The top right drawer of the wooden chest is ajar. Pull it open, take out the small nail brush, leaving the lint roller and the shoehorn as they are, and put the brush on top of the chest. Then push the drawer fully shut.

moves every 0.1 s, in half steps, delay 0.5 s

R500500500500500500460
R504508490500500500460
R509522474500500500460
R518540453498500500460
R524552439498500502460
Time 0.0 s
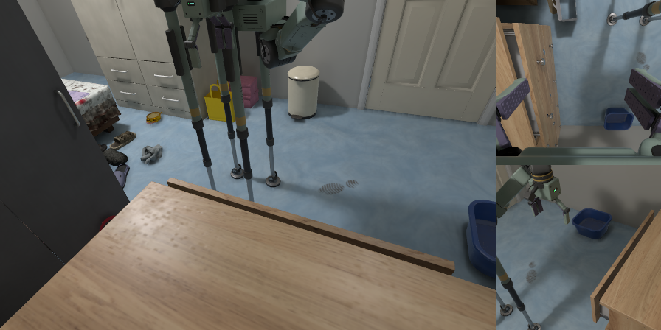C540 R473553415500600500543500590120e545534449

R525560429498500502460
R527562425496500500460
R527562425496500500460
R527564425496500502460e509534486
R527564425e505532486
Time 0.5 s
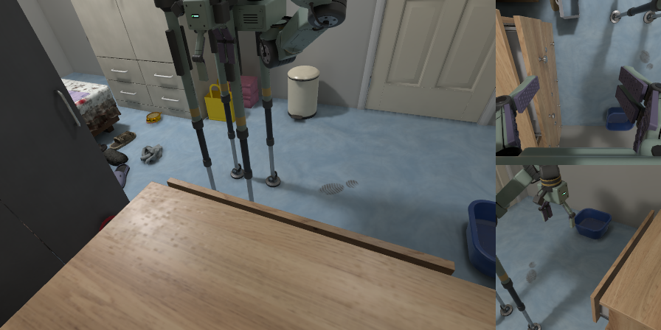C540 R476561406499600499543501590092e547539446

R529562425496500500500e501534484
R527564423496500502500e497538482
R527562425496500502500e493534484
R525564425
R519564429496500500500
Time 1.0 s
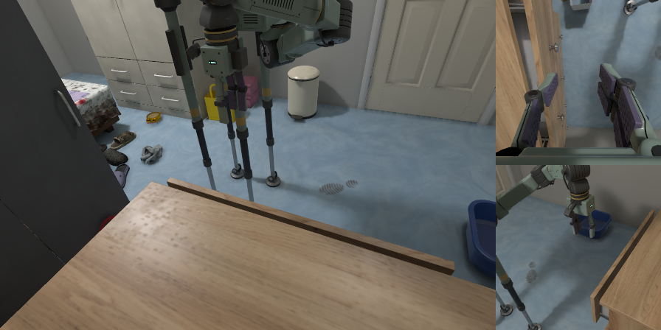C540 R483578386498600497543503590047e549549441

R512564436
R504562446496500500500
R497554460
R491540472
R493524484
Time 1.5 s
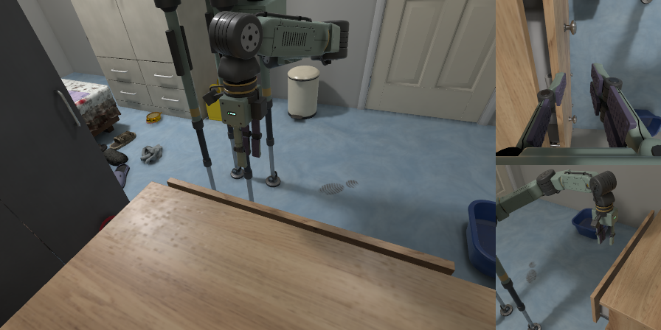C540 R490596365497600496543505590034e546560436

R496510494
hold
hold
hold
R500510498
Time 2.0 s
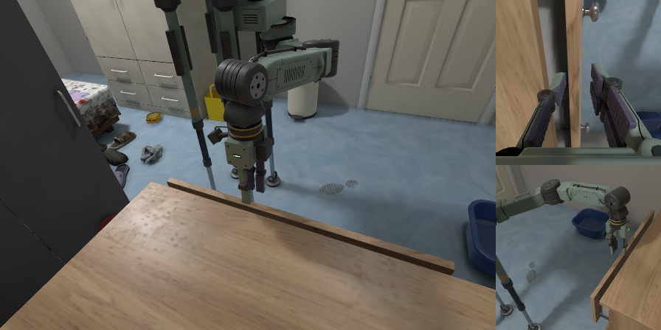C540 R490609355497600494544506590034e540567433

R496528496
R496538496500500502500
R498536498500500502466
R500524500
hold
hold
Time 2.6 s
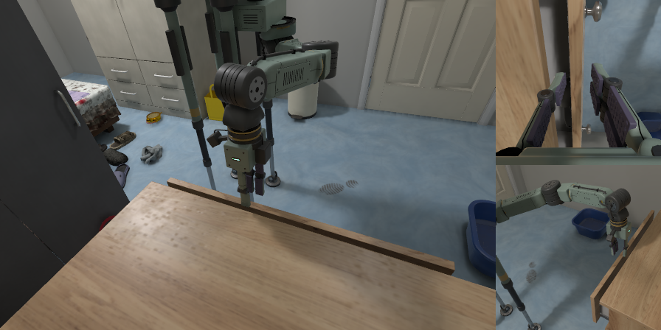C540 R490610355497600494543507590034e540568432

hold
hold
hold
R506500510
R513500524
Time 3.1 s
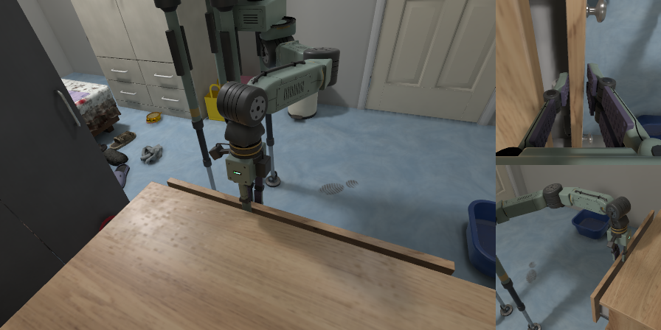C540 R489617354496600493543507590019e541572432

R522500543
R530500561
R537500577502500500500
R545500590
R548500596504500500500
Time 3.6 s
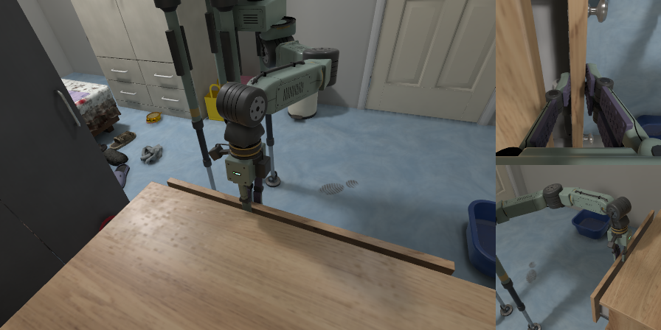C540 R489617354497600494543507590019e543572432

R550500602
R550500602506500498500
R550500602
R550500600
R550500600
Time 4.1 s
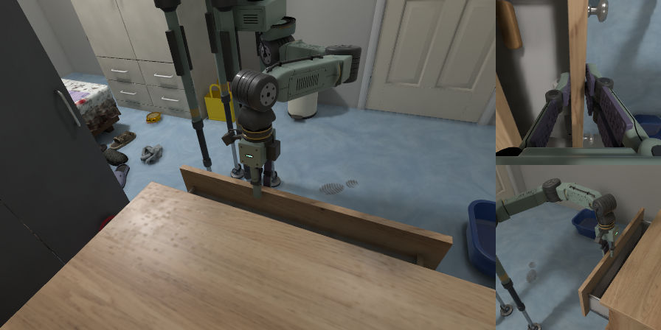C540 R497617371497600493543508590019e563574441

R550500602504500498500
R552500602506500498500
R552500602
R550500598
R545500590
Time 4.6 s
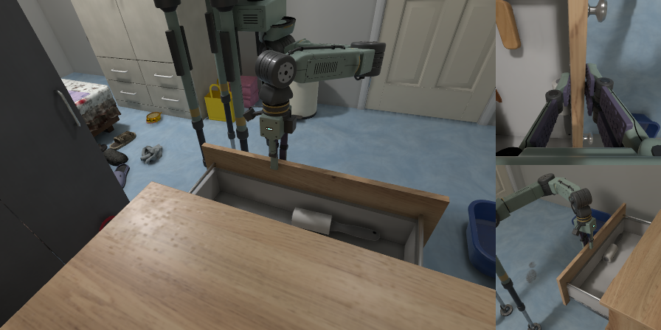C540 R509617396498600495543506590019e583577455

R539500579504500498500
R530500561
R524500545
R517500531
hold
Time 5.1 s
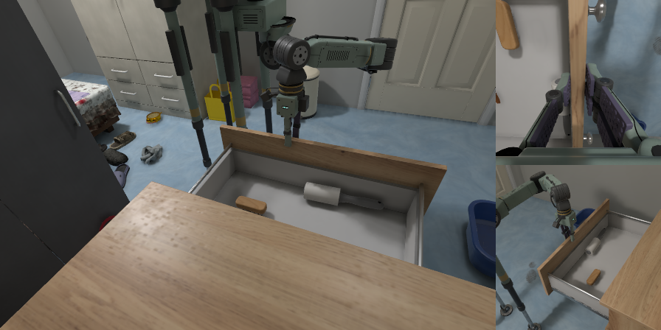C540 R521617420498600496543504590018e596580472

hold
hold
R500500500500500500500
hold
hold
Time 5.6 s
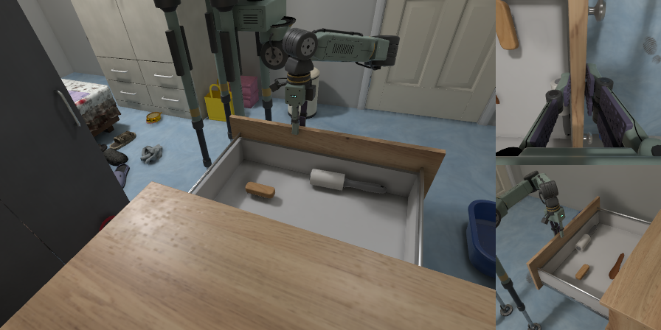C540 R526617431498600497543503590018e601582479

hold
R500500500500500500516
hold
hold
hold
hold
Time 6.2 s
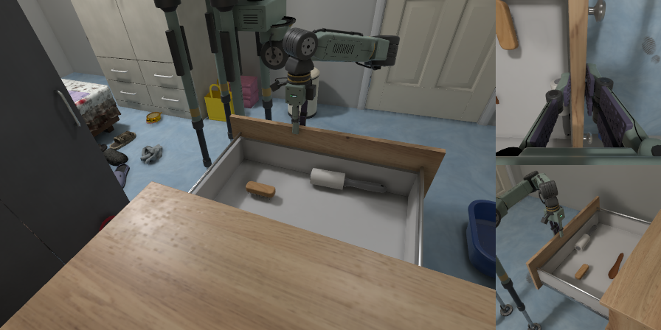C540 R526617431499600497543503590018e600582479

hold
R500498500500500500506
R502478502e502472508
R500456500500500502528e501440514
R485446479502500508500e492420506
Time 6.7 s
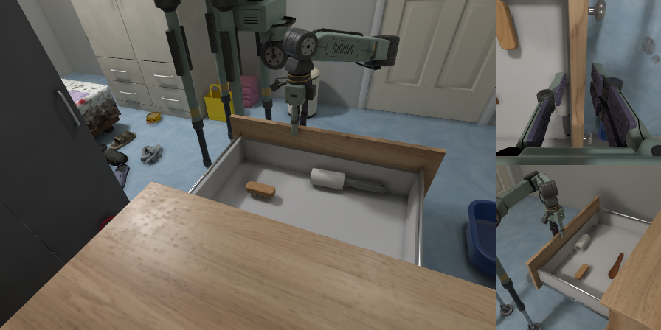C540 R526617431499600497543503590035e600582479

R466450451505500516500e479442479
R451466430507498524500e470486449
R445488418509498530500e468522435
R443512414511500530500
R445534420509500528500
R454560434505500522500
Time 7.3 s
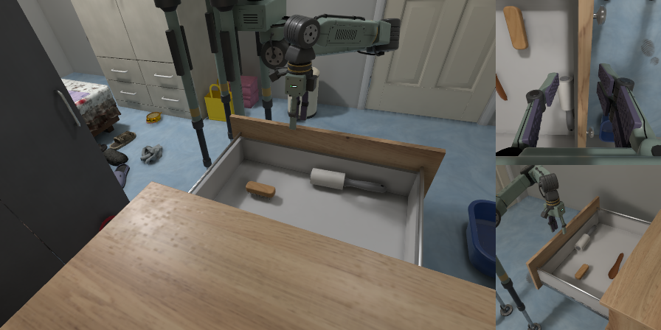C540 R523606426493600499543504590062e598568479

R466582447503500516500
R475590461502500510500e489556482
R481590473500500506500
R487572482e492556492
R490552488500500502500
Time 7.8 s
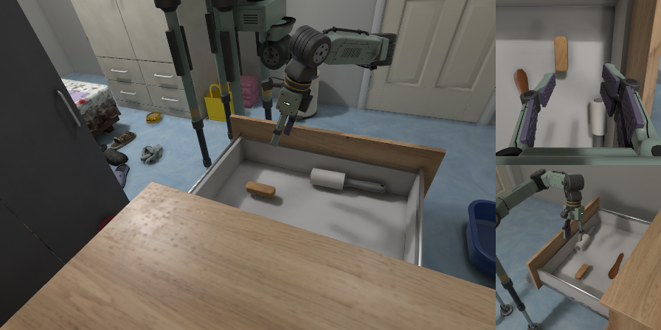C540 R509611405468595508541506591062e589579462

R496526492
hold
hold
R492518502498500500493
R486538505
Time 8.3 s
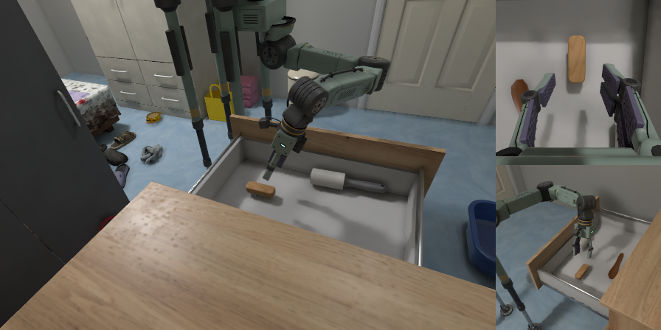C540 R504632398463592510541507591063e586593458

R482548505
R482550505
R482544505500502500500
R484540505
R488534504e496510498
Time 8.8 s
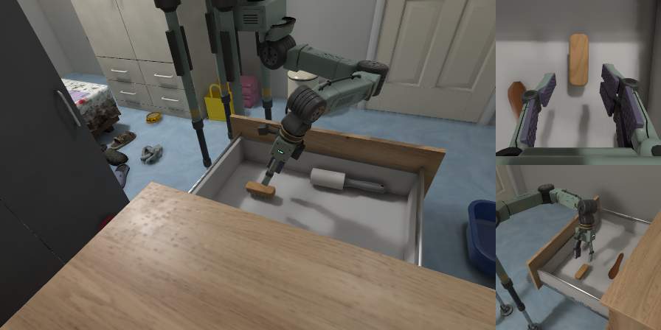C540 R502637398463592509541508591056e585596458

R490528504
R494514502
hold
hold
R500500498500500500460
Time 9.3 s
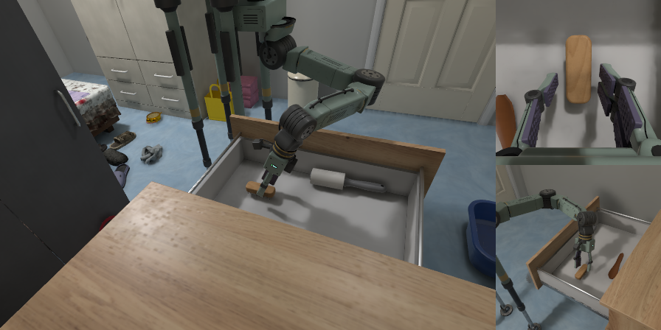C540 R498648399463592510542507590056e584602457

R500500498500500500460
R500500500500500500460
R500500500500500500460
R500500500500500500460
R500500500500500500490
R500500500500500500490
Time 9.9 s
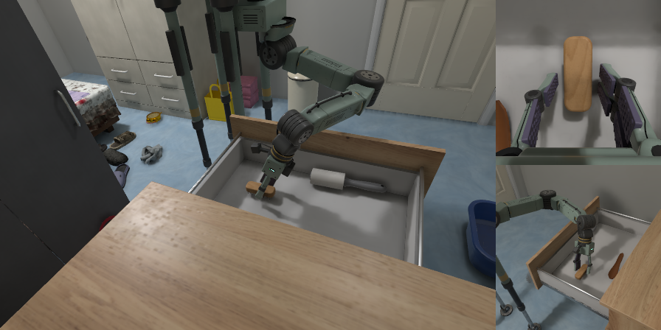C540 R497650399463592509542508590053e583603457

R500500500500500500490
hold
hold
hold
hold
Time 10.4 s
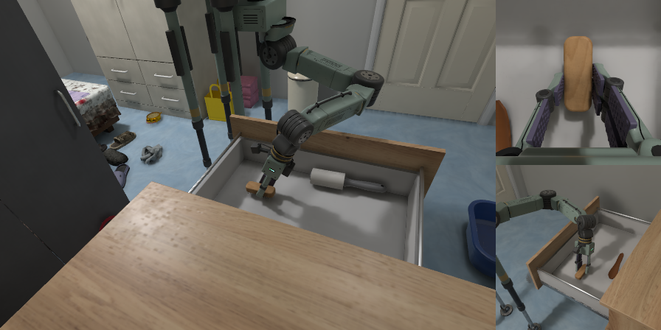C540 R497650399463592509542508590036e583603457

R498476498
R494448494500498500500
R488422486500496498500
R481402479500492500500e483444475
R475398473500484500500e481436475
R471398467500476500500
R467398465500472500500
R467398463500472500500
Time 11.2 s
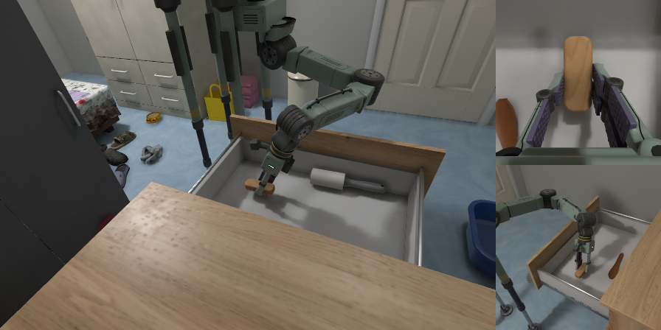C540 R496643398463593509541507591036e582598455

R467404463498472500500e463434477
R463408459498470502500e461434479
R452418448498468502500e445440472
R444438436500466500500e431450468
R435460426500466500500e419460465
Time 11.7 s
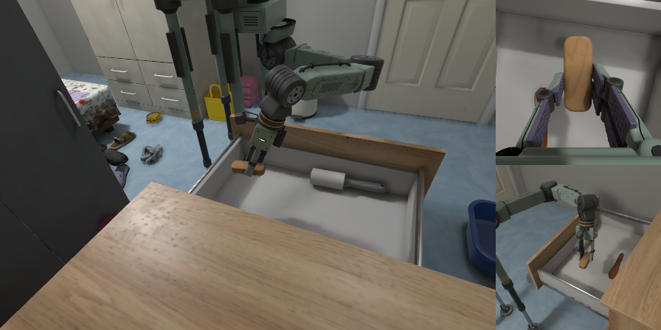C540 R488615390463593502523507597036e574581447

R429480421498466500500e411472465
R425496417498466500500e403480468
R425502417498466500500e397486472
R425500415496466500500e385490474
R427504417496468500500e377494482
